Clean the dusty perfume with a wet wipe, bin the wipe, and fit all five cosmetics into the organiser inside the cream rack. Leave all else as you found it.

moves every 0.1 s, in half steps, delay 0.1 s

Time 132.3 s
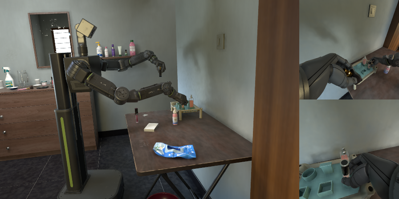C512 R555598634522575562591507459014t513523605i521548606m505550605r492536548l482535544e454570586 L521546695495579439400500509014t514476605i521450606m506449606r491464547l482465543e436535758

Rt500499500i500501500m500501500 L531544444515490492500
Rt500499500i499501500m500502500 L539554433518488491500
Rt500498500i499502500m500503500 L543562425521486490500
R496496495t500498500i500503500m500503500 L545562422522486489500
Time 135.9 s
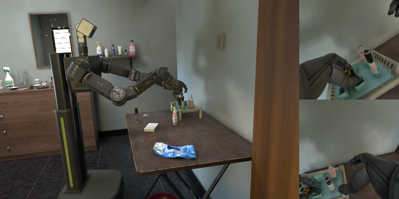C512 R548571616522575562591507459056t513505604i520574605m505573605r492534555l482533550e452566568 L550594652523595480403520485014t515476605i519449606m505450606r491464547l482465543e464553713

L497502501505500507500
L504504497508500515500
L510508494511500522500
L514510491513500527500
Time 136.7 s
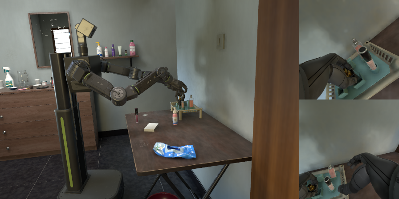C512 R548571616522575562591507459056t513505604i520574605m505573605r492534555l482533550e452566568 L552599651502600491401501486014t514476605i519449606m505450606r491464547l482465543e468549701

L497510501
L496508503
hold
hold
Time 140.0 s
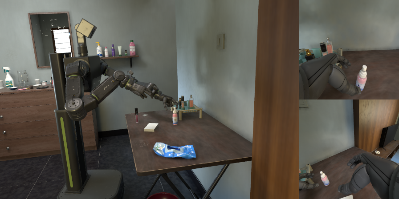C512 R496569574552571548567500426056t513505604i520574605m505573605r492534555l482533550e403571528 L532599608524574437407500464062t513498605i520423606m505424606r492467556l482467550e460567692

hold
L503512490t500496500i500503500m500505500
L509526478
L512538468
L511540465t500496500i500503500m500505500
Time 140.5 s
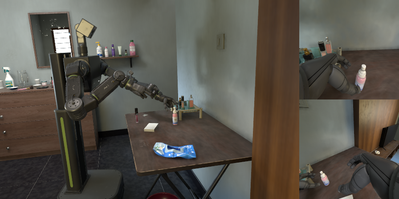C512 R496569574552571548567500426056t513505604i520574605m505573605r492534555l482533550e403571528 L533601606524574437407500464057t513495605i520426606m505427606r492467556l482467550e460567690

L510540467500500500500m500505500e496490446
L508536471t500497500m500505500e500482448
L506522483t499496500i500503500m500505500e501484462
L501510494m500506500e499492479
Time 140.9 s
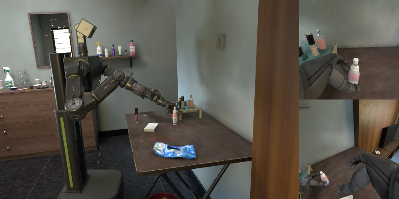C512 R496569574552571548567500426056t513505604i520574605m505573605r492534555l482533550e403571528 L535609599524574437406500465049t513492605i520428606m505432606r492467556l482467550e459566680

Lt500496500i500503500m500506500e500498491
Lt500496500i500504500m500506500
Lt500496500m500506500
Lt500496500i500505500m500506500
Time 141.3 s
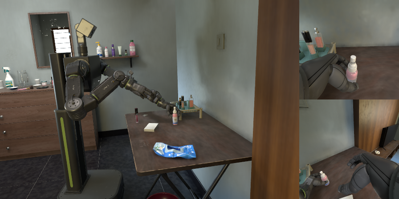C512 R496569574552571548567500426056t513505604i520574605m505573605r492534555l482533550e403571528 L535610598524574437407500465040t513488605i520432606m505439606r492467556l482467550e459565678

Lt500496500i500506500m500506500
L499492502t500495500i500506500m500506500
L499468502t500500499i500507499m500501499e512482506
L499438502i500507500e520472517
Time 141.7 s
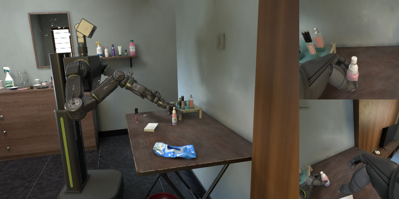C512 R496569574552571548567500426056t513505604i520574605m505573605r492534555l482533550e403571528 L535610598524574437407500465031t513485605i520438606m505444606r492467556l482467550e459565678

L500404504i500506500e527460525
L498384508i500505500e528454528
L503374520500498500500i500506499e528448533
L509374534500496500500t500500501i500506500
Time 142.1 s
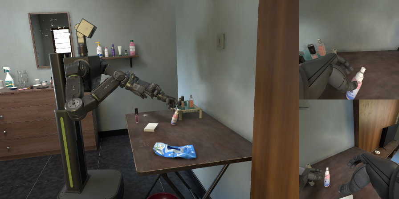C512 R496569574552571548568500426056t513505604i520574605m505573605r492534555l482533550e403571528 L536596599524574437407500464027t513485604i520445606m505445605r492467556l482467550e464559683

L518386557502494501500i500505500
L527402579503492499500i500505500
L535426599503490499500i500506500
L539446612503490499500i500506500e508470572
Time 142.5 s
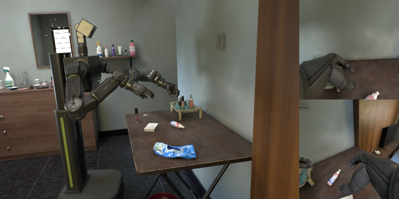C512 R496569574552571548568500426056t513505604i520574605m505573605r492534555l482533550e403571528 L539576607526575439408500461024t513485605i520452605m505445605r492467556l482467550e468550691

L541464620503488499500t500496500
L542478623504488500500t500491499i499502499m500503500r500500499
L542486623504486500500t500495499i500502499m500502500r500499500
L542488623503486499500t500493500i500501500m500504500e493486562
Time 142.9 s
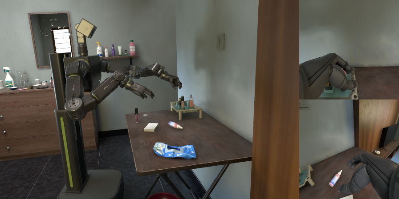C512 R496569574552571548568500426056t513505604i520574605m505573605r492534555l482533550e403571528 L547568628531576442411502455018t513482605i520457605m505445605r492467556l482467550e468547704

L542490623503486499500t500495500m500505500
L541492625503486499500
L542502623504486500500t500494500m500505500
L541518618504488500500t500495500m500505500
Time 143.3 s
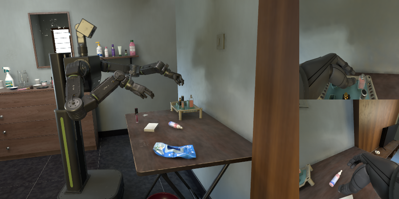C512 R496569574552571548568500426056t513505604i520574605m505573605r492534555l482533550e403571528 L555566650536577447415503447008t513475604i520458606m505450605r492466556l482467550e466545715

L535542599503490499500t500495500m500505500
L525564578503492499500t500495500m500505500e489520517
L515576548t500495500m500504500e488528505
L508578529501496498500t500495500e493528496
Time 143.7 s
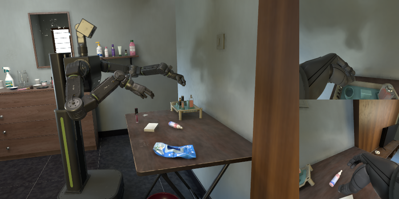C512 R496569574552571548568500426056t513505604i520574605m505573605r492534555l482533550e403571528 L562573668539578450419504442000t513469604i520458605m505456605r492466556l482467550e464547721

L501576512t500497500m500501500
L497568505t500494498i499503499m500503499r500500499
L497546501t500493497i499504498m500504498r500500497l501500498
hold
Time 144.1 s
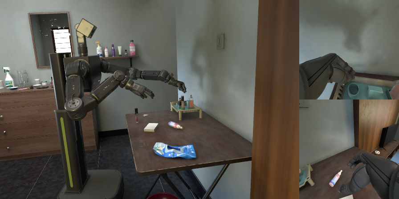C512 R496569574552571548567500426056t513505604i520574605m505573605r492534555l482533550e403571528 L563587672540578451419504441000t513466605i520458606m505458605r492466556l482467550e462552721

L497504501t500496499i499502499m500502499
Lr500500498l500500498
L497498501r500500498
L495496502
L474490511t500505500i501493501m500493501r500499500l500500501
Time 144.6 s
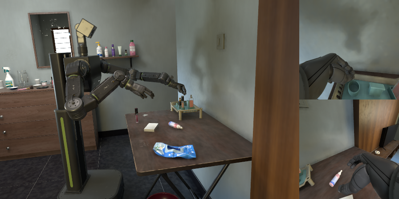C512 R496569574552571548568500426056t513505604i520574605m505573605r492534555l482533550e403571528 L563590672540578452420504441000t513465605i520458605m506459605r492466552l482467547e462553720

L450482524498498499500t500521501i503479502m502477502r500500502
L423474537496496498500t500531500i503468501m502468500r500499503l501501502
L403468544494496499500t500528500i501473500m499475500r500500502l500501502e447498594
L392464548494496499500i498483498m498483498r500500502l500500501e438490599
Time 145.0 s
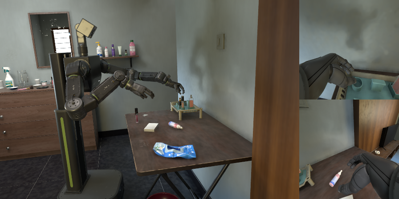C512 R496569574552571548568500426056t513505604i520574605m505573605r492534555l482533550e403571528 L556587675541577452420504440028t513481606i522441607m507440607r492466553l482467548e458554728

L388464550494496499500t500507499l500500501e434484594
L388464550494496499500i498497499
L388462550494496499500
L388462548493496501500
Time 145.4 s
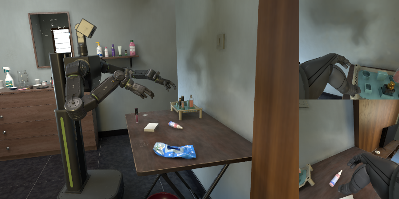C512 R496569574552571548568500426056t513505604i520574605m505573605r492534555l482533550e403571528 L537581684544575450423503437061t513497605i520424605m505424605r492466555l482468549e446552745

L388462548493496501500
L389464549494496499500
L392464548494496499500
L402468542496496500500
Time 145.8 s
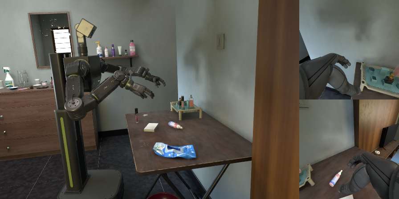C512 R496569574552571548568500426056t513505604i520574605m505573605r492534555l482533550e403571528 L517574693546572449425502434062t513498604i520424605m505423605r492466555l482468550e431547759

L420474533496498500500
L449484521
hold
hold
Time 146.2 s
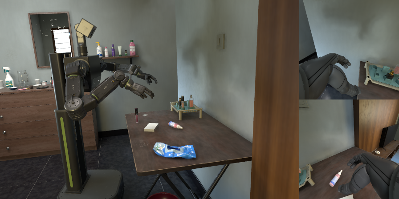C512 R496569574552571548568500426056t513505604i520574605m505573605r492534555l482533550e403571528 L503569699548570448426500433062t513498604i520424605m505423605r492466555l482468550e418539766

hold
hold
hold
B500495500
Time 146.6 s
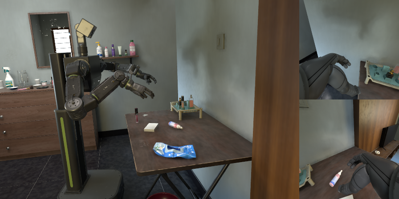C512 R496569574552571548568500426056t513505604i520574605m505573605r492534555l482533550e403571528 L502569699548571447426500433062t513498604i520424605m505423605r492466555l482468550e418538767

B500487500
B501478500
B501470500
B501462500
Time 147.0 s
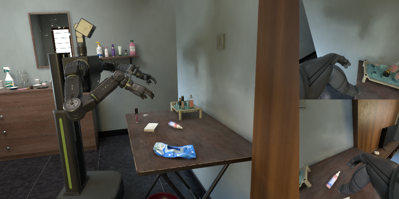C512 R496569568552571547567500426056t513505604i520574605m505573605r492534555l482533550e403571523 L502569693547570447426500433062t513498604i520424605m505423605r492466555l482468550e418538761

B502454500
B502447500
B502442500
B502438500
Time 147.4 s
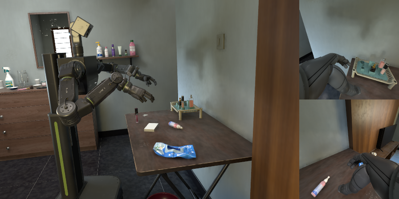C512 R496569547552571547567500426056t513505604i520574605m505573605r492534555l482533550e403571503 L502569672547570447426500433062t513498604i520424605m505423605r492466555l482468550e417538742

B502435500
B502432501
B502431501
B502431500
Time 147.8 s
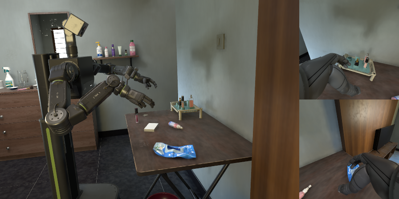C512 R495569518552571548568500426056t513505604i520574605m505573605r492534555l482533550e403571475 L501569643548570447426500433062t513498604i520424605m505423605r492466555l482468550e417538714

B502433500
B503436500
B502440500
B502445500
